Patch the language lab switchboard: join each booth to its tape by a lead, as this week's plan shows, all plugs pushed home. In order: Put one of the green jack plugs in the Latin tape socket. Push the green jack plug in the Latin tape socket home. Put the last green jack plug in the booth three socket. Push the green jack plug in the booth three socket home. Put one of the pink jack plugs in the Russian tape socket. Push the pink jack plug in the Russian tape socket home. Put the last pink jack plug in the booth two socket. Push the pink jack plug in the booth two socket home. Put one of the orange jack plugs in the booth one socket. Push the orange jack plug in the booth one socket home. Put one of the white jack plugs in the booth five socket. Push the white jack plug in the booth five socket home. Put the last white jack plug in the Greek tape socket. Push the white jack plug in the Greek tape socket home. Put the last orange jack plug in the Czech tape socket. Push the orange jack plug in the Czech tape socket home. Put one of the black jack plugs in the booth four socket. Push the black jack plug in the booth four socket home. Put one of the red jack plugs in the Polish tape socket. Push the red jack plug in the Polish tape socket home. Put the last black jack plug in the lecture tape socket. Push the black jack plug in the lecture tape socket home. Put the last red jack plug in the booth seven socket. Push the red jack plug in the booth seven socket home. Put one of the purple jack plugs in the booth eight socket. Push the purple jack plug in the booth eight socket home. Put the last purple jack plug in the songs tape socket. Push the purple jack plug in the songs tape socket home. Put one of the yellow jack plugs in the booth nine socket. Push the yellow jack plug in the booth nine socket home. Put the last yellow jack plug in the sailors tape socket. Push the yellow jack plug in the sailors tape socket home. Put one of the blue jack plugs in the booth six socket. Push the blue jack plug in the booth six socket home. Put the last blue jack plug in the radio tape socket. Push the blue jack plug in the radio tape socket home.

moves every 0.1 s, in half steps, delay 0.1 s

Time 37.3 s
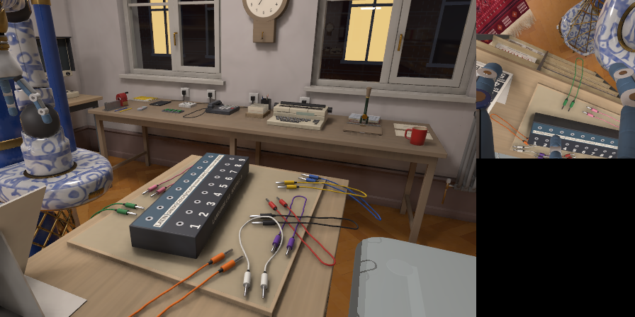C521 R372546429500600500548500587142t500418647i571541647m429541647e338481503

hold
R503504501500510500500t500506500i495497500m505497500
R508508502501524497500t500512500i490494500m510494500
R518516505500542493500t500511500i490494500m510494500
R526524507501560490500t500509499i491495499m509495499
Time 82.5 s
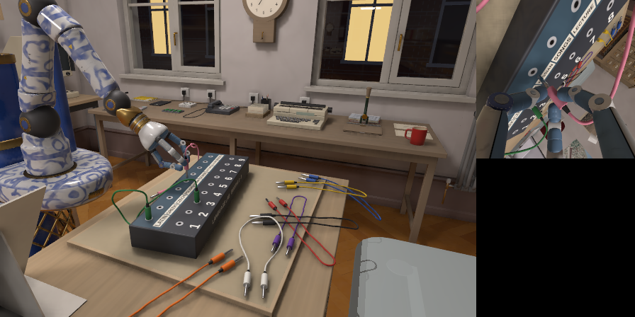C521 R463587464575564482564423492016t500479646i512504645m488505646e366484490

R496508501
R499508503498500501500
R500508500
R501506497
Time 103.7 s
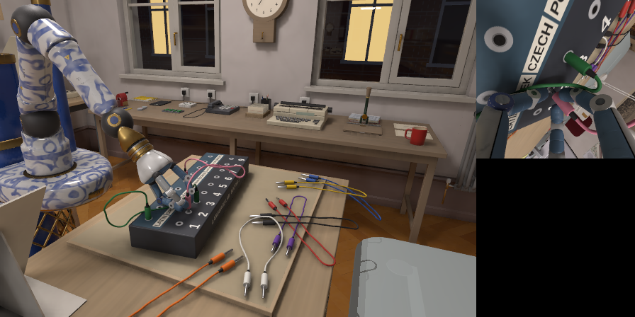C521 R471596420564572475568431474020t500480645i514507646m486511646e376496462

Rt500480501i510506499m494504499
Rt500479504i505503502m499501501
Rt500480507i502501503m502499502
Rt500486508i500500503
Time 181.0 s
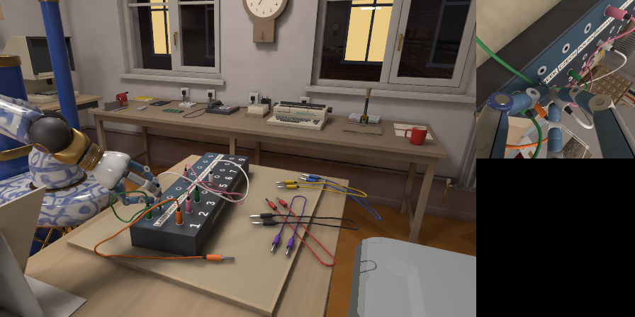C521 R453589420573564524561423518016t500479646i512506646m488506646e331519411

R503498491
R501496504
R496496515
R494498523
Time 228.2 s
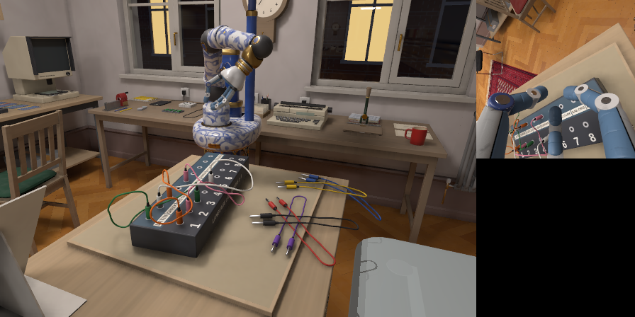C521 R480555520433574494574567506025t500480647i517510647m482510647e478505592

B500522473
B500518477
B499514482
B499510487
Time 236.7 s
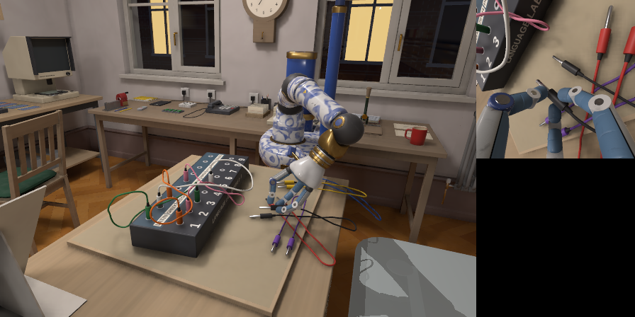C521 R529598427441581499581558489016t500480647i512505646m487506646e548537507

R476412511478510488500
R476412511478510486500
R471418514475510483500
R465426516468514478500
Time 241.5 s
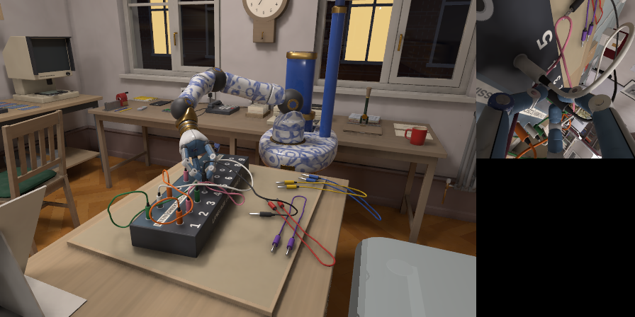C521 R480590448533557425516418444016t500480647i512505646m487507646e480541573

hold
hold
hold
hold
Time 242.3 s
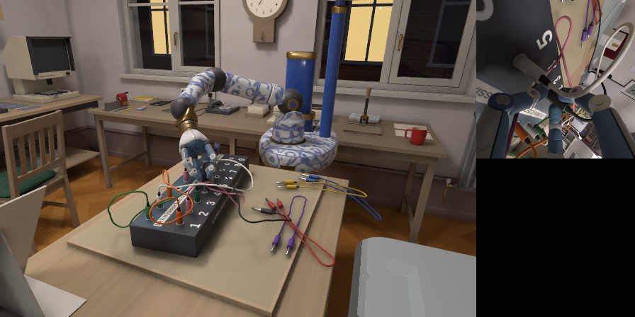C521 R480590448533557425516418444016t500480647i512505646m487507646e480541573

hold
hold
hold
hold
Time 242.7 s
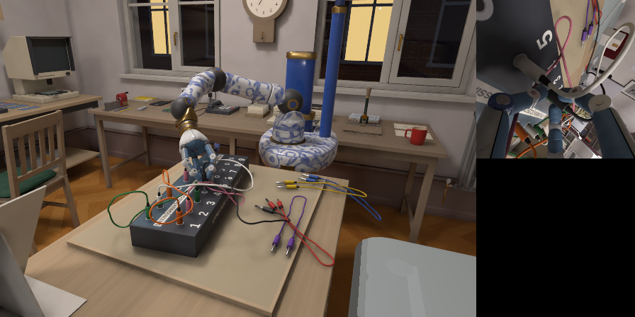C521 R480590448533557425516418444016t500480647i512505646m487507646e480541573

R500504500
R500508500
R500512500503500501500
R500512500
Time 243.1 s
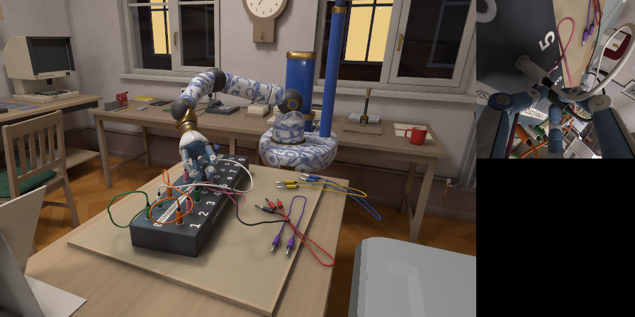C521 R480592448533558425516419444016t500480647i512505646m487507646e480541572

R500512500500500500500
R498514501
R500512500
hold
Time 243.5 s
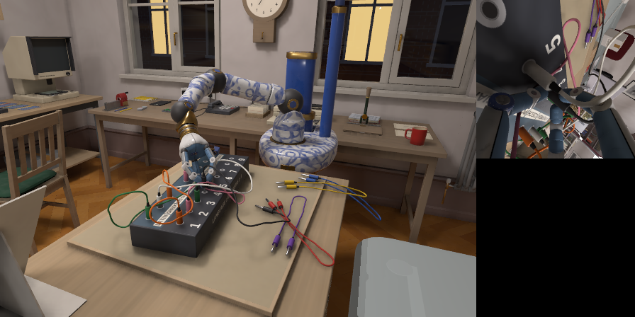C521 R480593448533558425516419444017t500480646i511507646m487509646e479543572

hold
hold
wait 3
Rt500493500i509505499m492505500
Rm490506499
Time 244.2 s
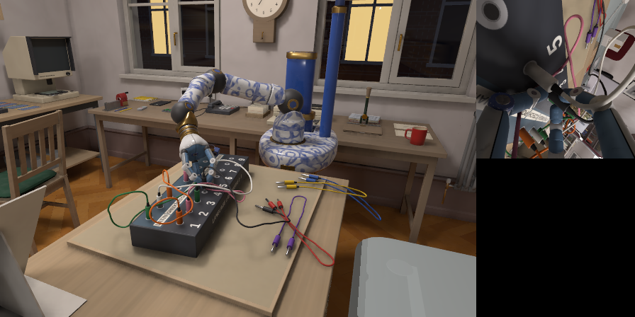C521 R480594448533558425516419444019t500479646i512508646m486509646e479543572

Ri509505498m491505498
Ri507504500m495502500
Ri502501501m500499501
Ri500499502m502498502
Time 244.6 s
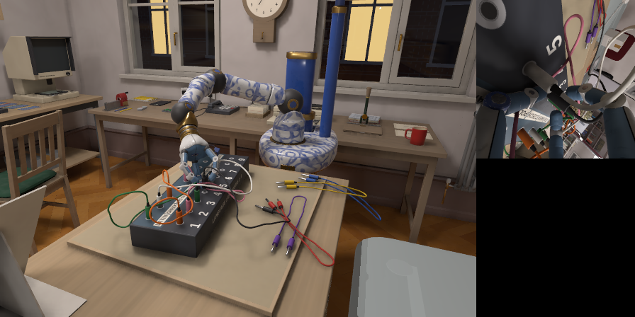C521 R480594448533558425516419444033t500478645i522513645m477514646e479543572

Rm503498501
Ri498499501
hold
Rt500495502
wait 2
R500488500506500506500
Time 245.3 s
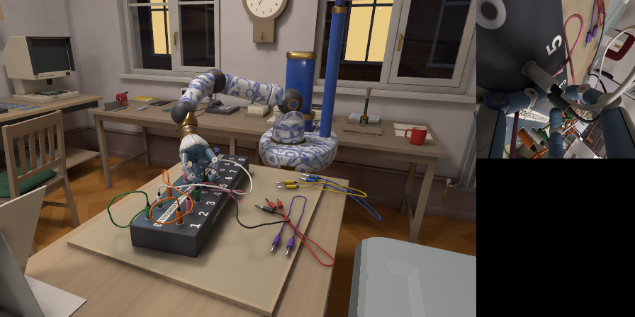C521 R480594448533558425516419444029t500478645i520512647m480512647e479543572

R499476498511498512500
R499468496513496516500
R499470496512496514500
R502480496507498507500
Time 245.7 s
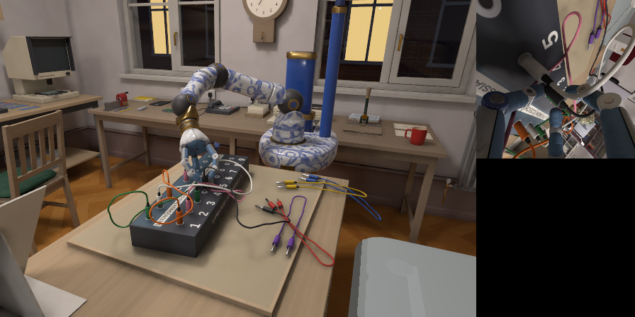C521 R480589447529566431524425438032t500474647i520512647m480512647e483533568

hold
hold
hold
Ri492495500m509495500
Ri490494500m510494500
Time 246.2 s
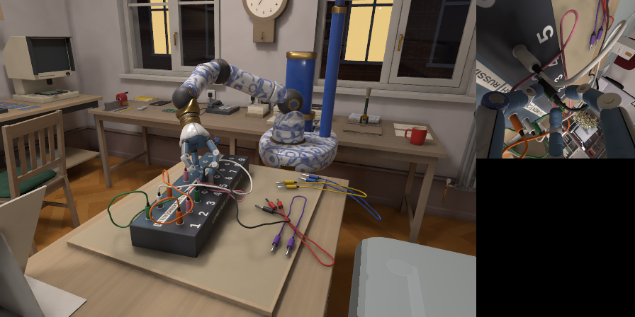C521 R480587447528568432526427437032t500474647i520512647m480512647e484532567

Ri489493499m511493499
Ri489494497m510494497
hold
Ri490494495m509495496
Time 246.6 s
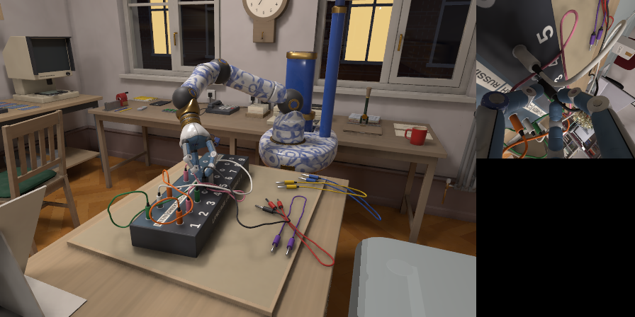C521 R480587447528568432526427437016t500473647i509505647m491505646e484532567

Ri486493493m514494494
Ri483492491m516494492
Ri482494490m518495491
Ri479495487m520496488
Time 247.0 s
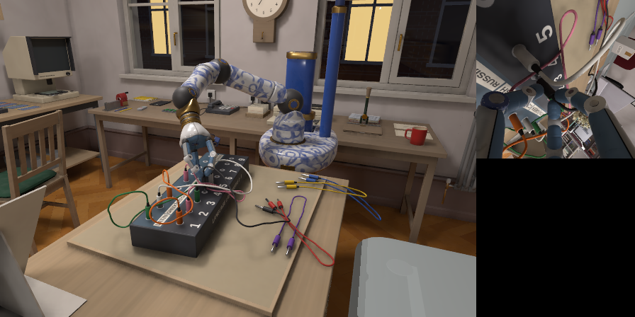C521 R480587447528568432525426437013t500473647i508502646m492502646e484532567

Ri478497487m522497487
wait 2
R498508501
R501514502
R500516500
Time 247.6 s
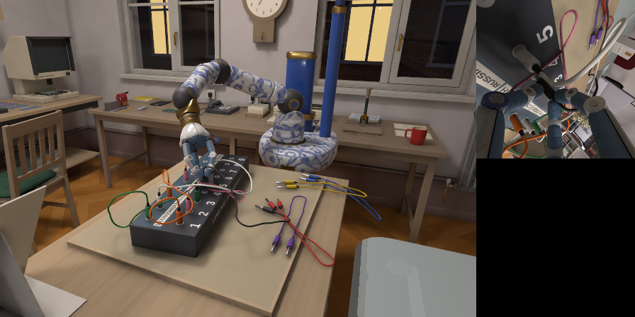C521 R480587447528568432525426437013t500473647i508503646m492503646e484533567

R501518497
R501520497
R501524497503500501500i493495496m507495496
R501526497i490491493m510491493
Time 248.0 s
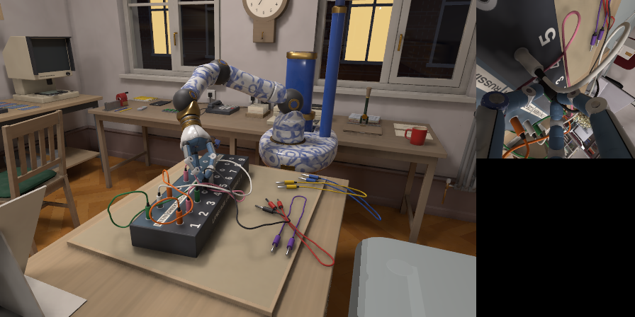C521 R480589447528567432525426438016t500473647i508507647m492507647e484533567

R501526497i486487489m514487490
R500522500i484486488m516487488
R500520500i483488488m517489488
R500520500i483490488m518491488
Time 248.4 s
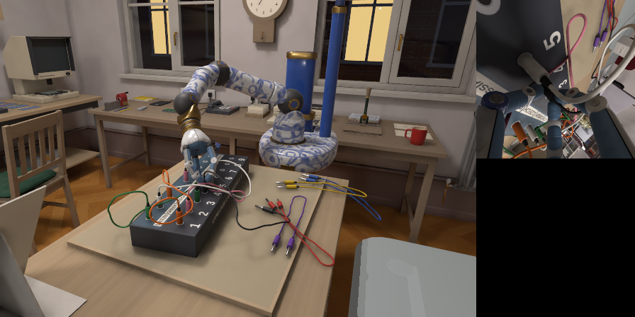C521 R481592446527568432525426437014t500473647i508503645m491502645e483534567

hold
hold
hold
R498504504t500505500i513509502m487510502
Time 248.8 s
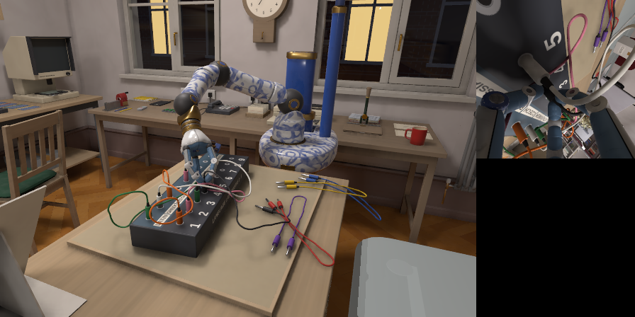C521 R481592446527568432525426437014t500473647i508503645m492503645e483535567

R496494505t500506500i515511502m485511502
R498492504i517511501m484512501
R499490503t500501500i507505501m493505501
R497490507i500499500m500499500
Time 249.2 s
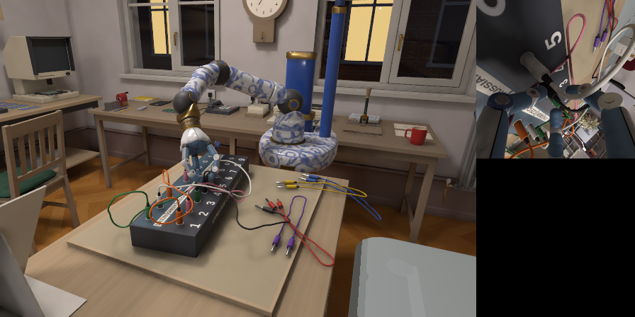C521 R480591447528568432526427437034t500479647i523514646m477514647e484533567

R493486514i496498500m503497500
R491474526i497498500
R487464535m502499500
R483460540
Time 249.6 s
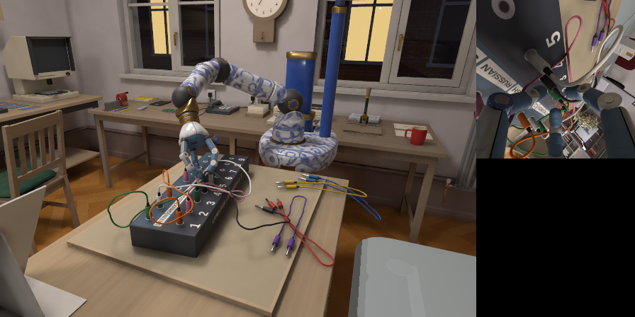C521 R478586451527568432526427437029t500478647i520512647m480512647e484532570

R484462537e498490537
R491478523e498498523
hold
R500500500
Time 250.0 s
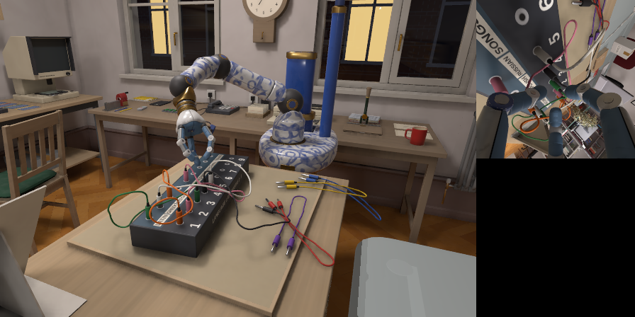C521 R476580458527568432526427437029t500478647i520511647m481511647e484529577

hold
R503498501498498501500t500501500i498499500m502499500
R511486498498492511500t500504498i496497498m504497498
R522472497495484525500t500501500i498499500m501499500
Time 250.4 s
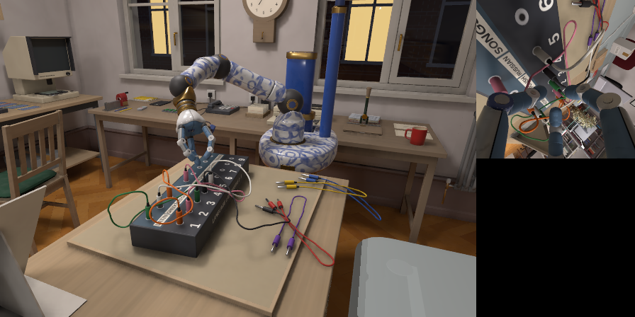C521 R477579458527569432530427438025t500479647i518510646m482510646e484528577

R541456497494474542500
R557448496493464555500
R570456494494458564500
R576474495497454564500
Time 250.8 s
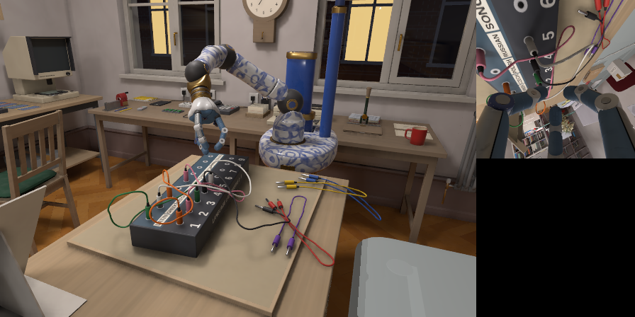C521 R488570457516574434569444454025t500479647i517510647m482510647e492516578

R582492493500452565500
R587504493502452564500
R591510492505450562500
R591512492508450562500
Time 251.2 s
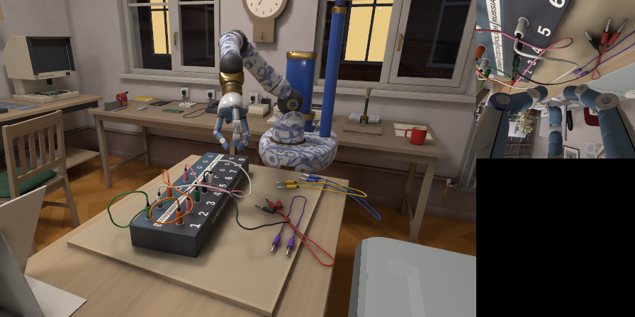C521 R506570455502579439598487485025t500479647i517510647m482510647e504503573

R589512493509450561500e559460463
R589512493513448559500
R587512493517448558500
R587514493519450557500
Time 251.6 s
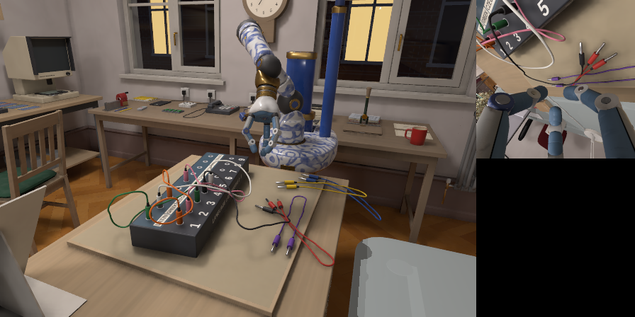C521 R523573454489582443594526520025t500479647i517510647m482510647e513497567

R580522495520454552500
R570536494517458544500
R554556495515466533500
R539572498512476526500e509524441
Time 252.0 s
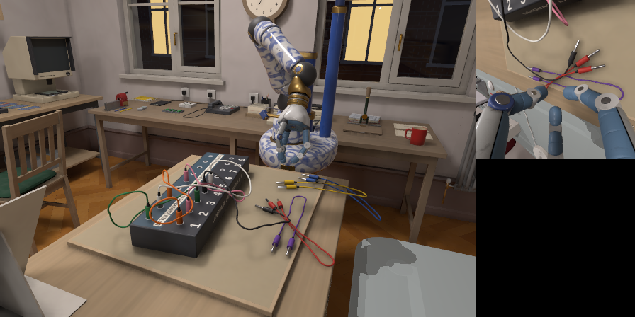C521 R539579453477583449567552553025t500479647i517510647m482510647e524495556

R531584499511480519500e502532438
R528588498511484517500e505536439
R523582499509486513500e506538443
R519572499506488513500e504534452
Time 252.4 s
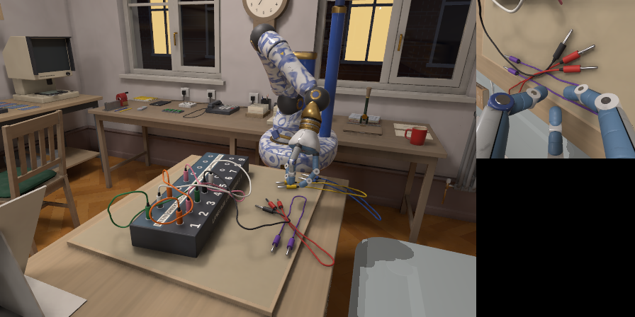C521 R545598452472583452550555566025t500479647i517510647m482510647e525502542

R513550501503492508500
R507532500502496503500
R501514502
hold
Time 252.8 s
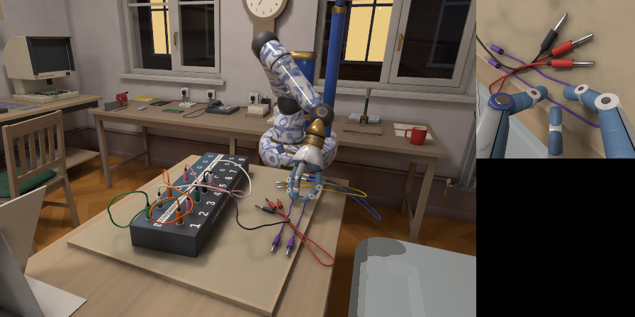C521 R548608452470583453544556570025t500479647i517510647m482510647e526507534

hold
hold
R486500497497502499500
R475502495493504500500
R471502496490504499500
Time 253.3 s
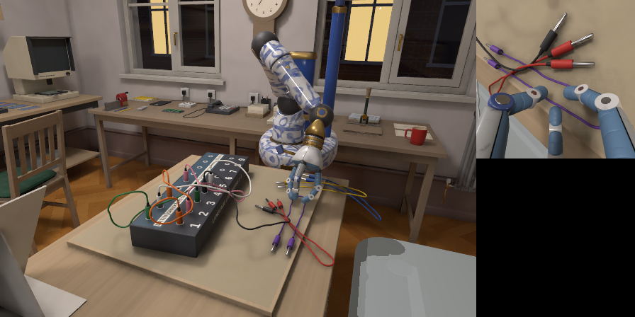C521 R546608452470582452545557569025t500479647i517510647m482510647e525508535

R471500496492502498500
R471500496493502500500
R471502496493502500500
R471502496490504499500
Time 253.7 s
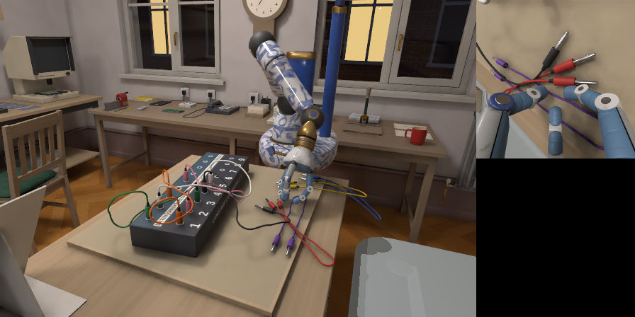C521 R540608451469580448546560565025t500479647i517510647m482510647e524507536

R473502496490504499500
R483510497
R495518496i501501500e487516492
R501520497
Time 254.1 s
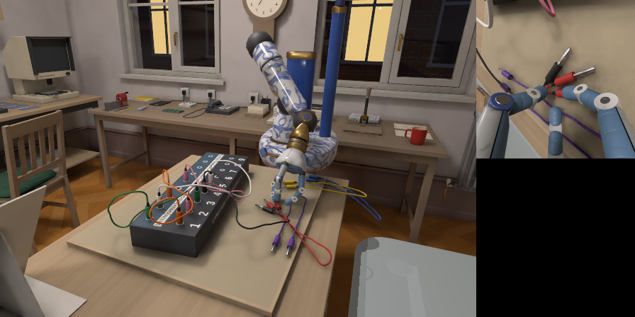C521 R535609450468577444548564560024t500479647i517508646m482510647e521508537

R502518499i501505501
R503516498i502507503
R502514496i502510503
Ri501513504
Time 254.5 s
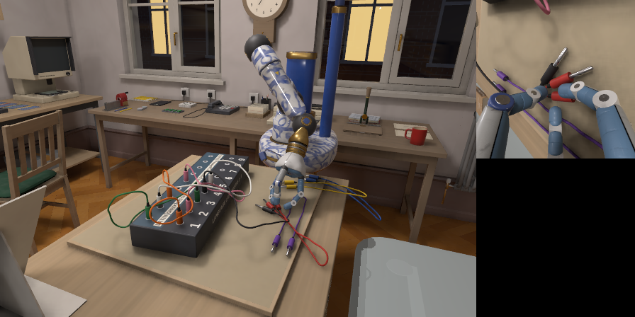C521 R534611450468576444547564560024t500479647i518502644m482510647e520510535

Ri500515504
Ri500516504
Ri499517503
R504508499i498518503
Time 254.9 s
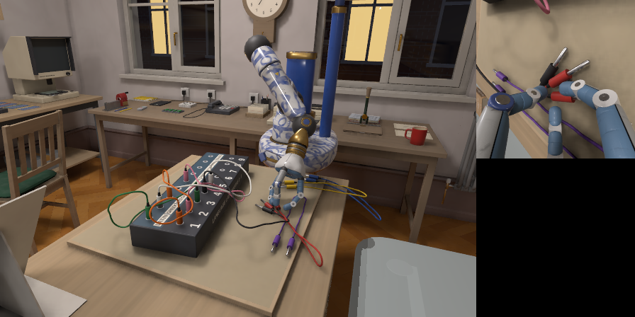C521 R534612449468576444547564560025t500479647i521502646m482510646e520511535

Ri497518503
Ri497519503m500501501
Ri498516502m500502501
hold
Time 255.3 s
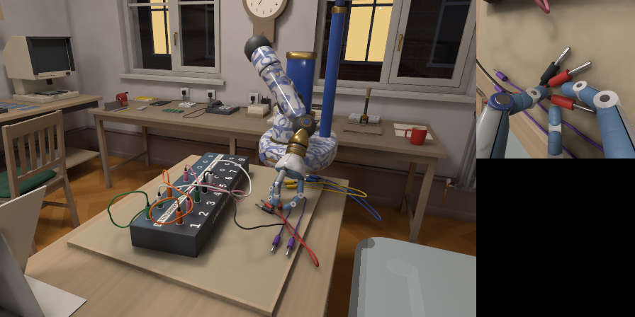C521 R534612449468576444547564560025t500479647i521505647m482509646e520511535

Ri497517501
Rm499503501
Ri496518501
Ri496519501
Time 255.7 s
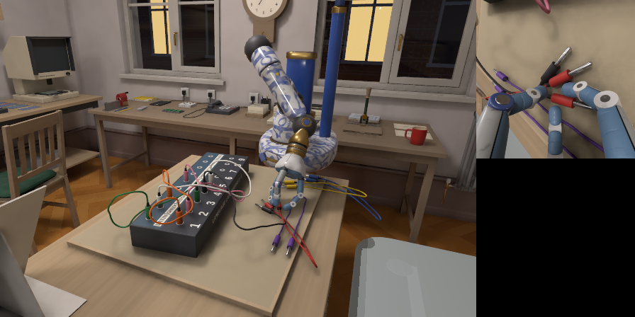C521 R534612449468576444547565560025t500479647i520506647m483509647e520511535

Ri496519501
R504506499i496520501
Ri496520501
R506502501i496520501m499503500
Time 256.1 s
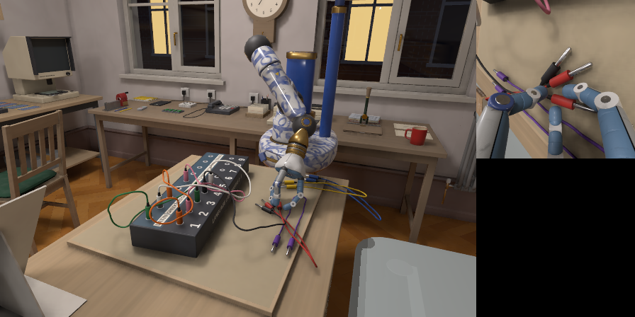C521 R534612449467576444547565560025t500479647i518509646m482510647e520511535

R506496501
R504488499i498518501m500500499
R503478501i499516501m500498500
R503476505
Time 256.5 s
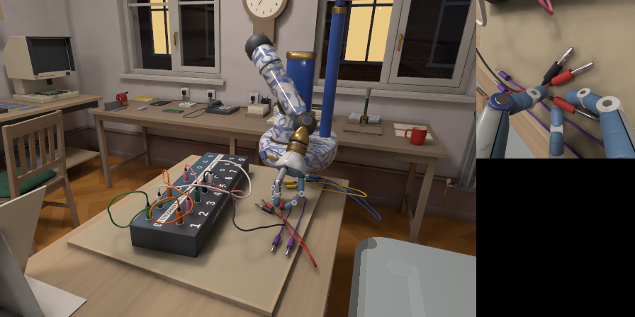C521 R535610449468576444547564560028t500479647i514519646m482512647e521509536

R510484515i501499500
R514492522i502488500
R516494523i502485500
R517494525
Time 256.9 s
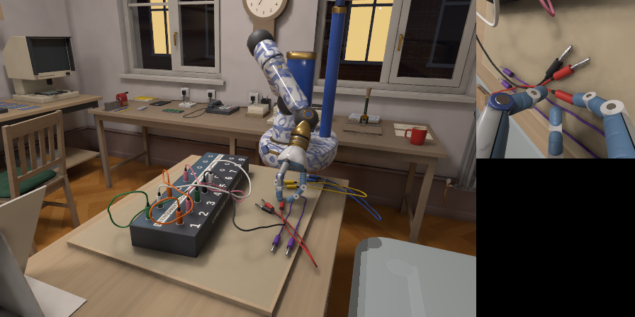C521 R537606453468576444547564560029t500479647i516521647m482511647e523505540

R517496525i502492499e502490511
R512496521
hold
R501500502
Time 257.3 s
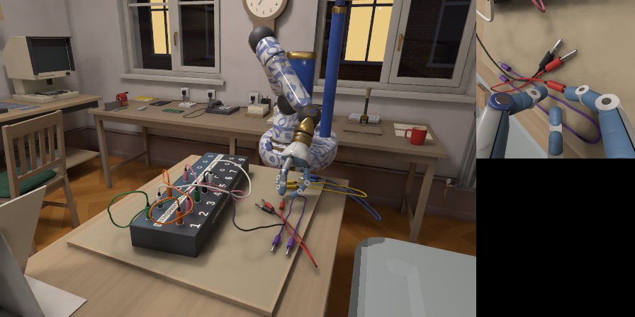C521 R540605457468576444547564560026t500479647i517511647m482511647e524503541

hold
hold
R509498499506486501500
R518496495511470502500
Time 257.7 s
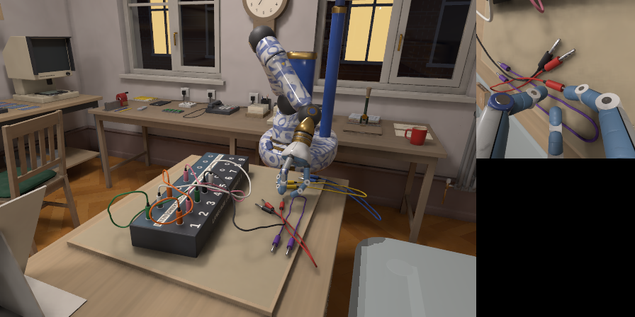C521 R540606457469577444547564561026t500479647i518510646m482511647e524503542

R524498493516458502500
R527504494516454502500
R521510496510466501500
R511512498506482501500
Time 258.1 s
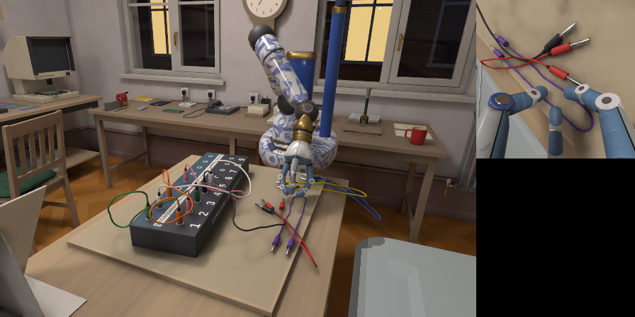C521 R545606456482582445527558577026t500479647i518510646m482511647e523502544

hold
R500502500500498500500
hold
hold
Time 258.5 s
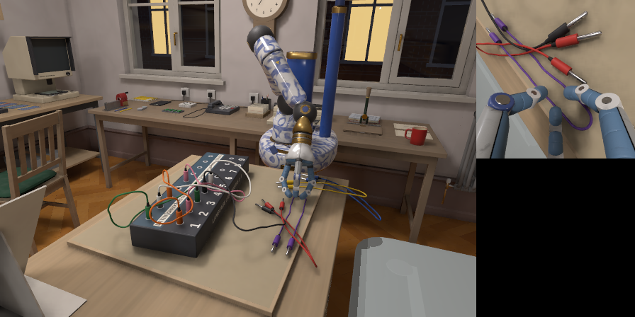C521 R547607456486583446520556581026t500479647i518510646m482511647e522503543

R490502492
R479502487500498500500e483512499
R473502484
R473502482500498500500
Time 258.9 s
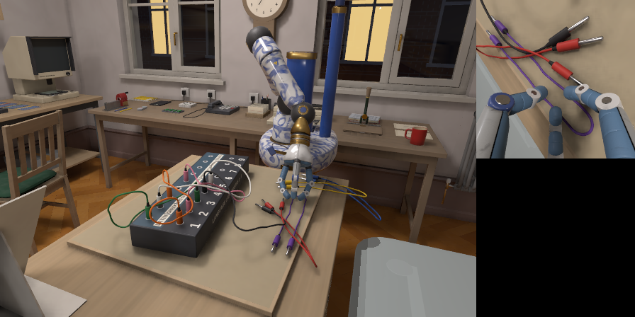C521 R544608454487583446519556581026t500479647i518510646m482511647e520505543

R476502482500496500500
R475502483
R473502484500498500500
R476504485500498500500
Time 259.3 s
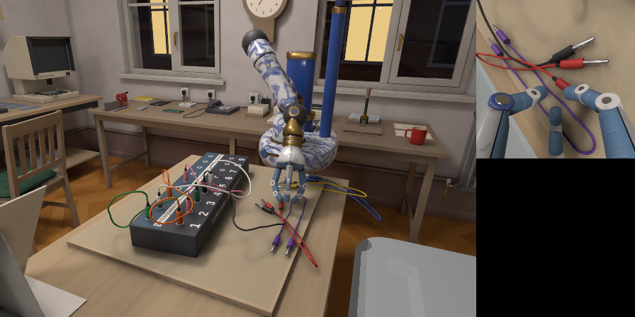C521 R538608450488583446518556581025t500479647i518510646m482511647e517507542

R486510490
R495514496
R500516500
R501516502
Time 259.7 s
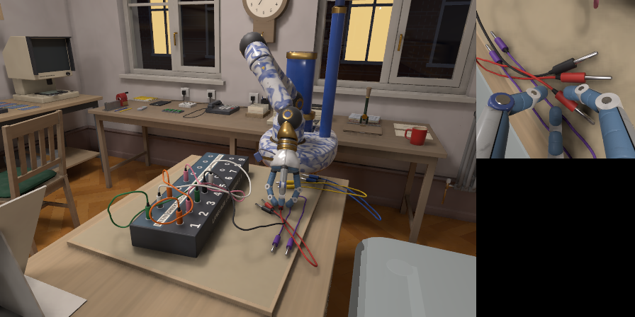C521 R536611448489583446517555581025t500479647i518510646m482511647e516509541

R500512500
R499512498
R499510498i500502501
Rm500504501
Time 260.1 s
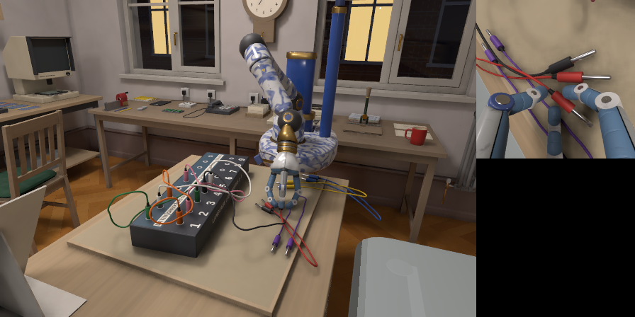C521 R536612449489583445517556581024t500479647i518508645m482508646e516509540

Ri500504502
Ri500505502m500506502
Ri490497501m510497501
Ri484495495m516495495
Ri485496495m514496495
Ri492501497m507501497
